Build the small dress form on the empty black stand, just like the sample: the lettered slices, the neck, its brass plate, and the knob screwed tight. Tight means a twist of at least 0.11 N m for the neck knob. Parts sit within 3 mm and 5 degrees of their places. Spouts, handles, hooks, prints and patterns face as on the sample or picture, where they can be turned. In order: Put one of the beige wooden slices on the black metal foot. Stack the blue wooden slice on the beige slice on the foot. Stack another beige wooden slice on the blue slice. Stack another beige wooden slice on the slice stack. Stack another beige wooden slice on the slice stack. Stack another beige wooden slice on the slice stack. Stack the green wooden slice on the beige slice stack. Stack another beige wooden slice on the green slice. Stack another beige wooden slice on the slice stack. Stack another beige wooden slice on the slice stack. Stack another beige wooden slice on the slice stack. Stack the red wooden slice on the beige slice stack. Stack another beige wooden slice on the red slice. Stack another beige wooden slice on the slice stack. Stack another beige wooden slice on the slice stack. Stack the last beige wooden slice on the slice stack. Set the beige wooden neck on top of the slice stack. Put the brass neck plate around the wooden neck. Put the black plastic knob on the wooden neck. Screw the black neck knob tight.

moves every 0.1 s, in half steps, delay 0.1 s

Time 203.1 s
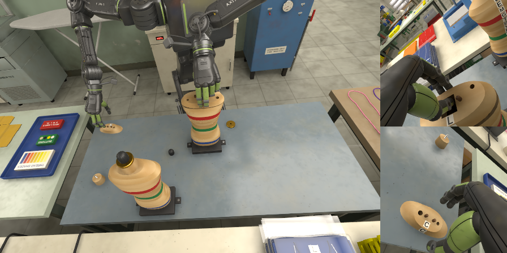C552 R376667400501600500482501402069t515505624i524589625m506589625r490540566l479539560e373569480 L497612359500598482495518598010t514466624i524442626m506441626r490457556l478459551e566541409

Rt500499500 L503522502
L503522502
hold
Li498514495m500511495
L504520501503500500500
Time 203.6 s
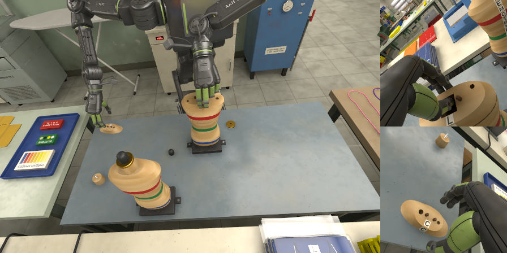C552 R376668400501600500482500402069t515505624i524589625m506589625r490540566l479539560e373569480 L497613359500598481495519598010t514466624i524442626m506441625r490457556l478459551e566542409

hold
hold
L502518501
R503498495
hold
hold
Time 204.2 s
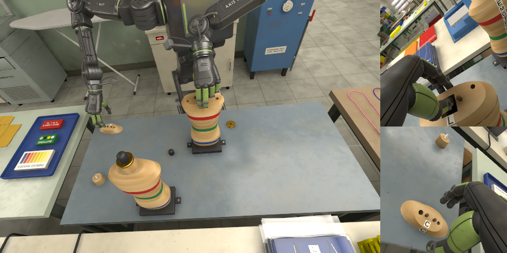C552 R376668400501600500482500402069t515505624i524589625m506589625r490540566l479539560e372569480 L497613359500598481495519598010t515467624i525442626m507441625r490457556l478459551e566542409

hold
L503508502501500498500t501489497i498507498m499505498
L503498502500500500500t500501500i500501500m500501500
L504498501t500502500i500498500m500498500
Lt500504500i500496500m500496500
Lt500508500i500488500m500490500r500501502l500501502
